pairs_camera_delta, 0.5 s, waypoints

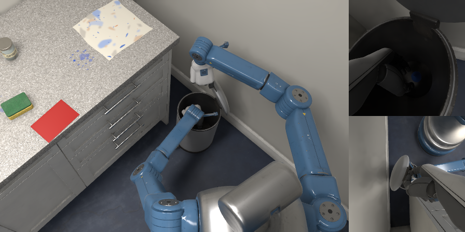R 144 -229 1749, -5 -27 96, 19 94 27, 0, tips 47 111 134, 40 156 172, 7 57 91, -14 53 83, -31 53 77. L 144 51 2101, 16 64 75, 15 74 -66, 42, tips 22 -35 177, 33 -98 178, 9 -98 178, -14 -57 94, -31 -55 85. Camera 2102, 4 -45 -89

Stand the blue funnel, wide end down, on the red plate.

R: position x=+0 y=+0 z=+0 thumb thumb_x=+0 thumb_y=+0 thumb_z=+0 index index_x=+1 index_y=+0 index_z=+0 middle middle_x=+0 middle_y=+0 middle_z=+0 ring ring_x=+0 ring_y=+0 ring_z=+0 little little_x=+0 little_y=+0 little_z=+0 | L: position x=+0 y=+14 z=+55 rotation rx=-5.2 ry=-1.4 rz=+0.1 grip=+1 thumb thumb_x=+0 thumb_y=+0 thumb_z=+0 middle middle_x=+0 middle_y=+0 middle_z=+0 ring ring_x=-1 ring_y=+0 ring_z=+0 little little_x=+0 little_y=-1 little_z=+0
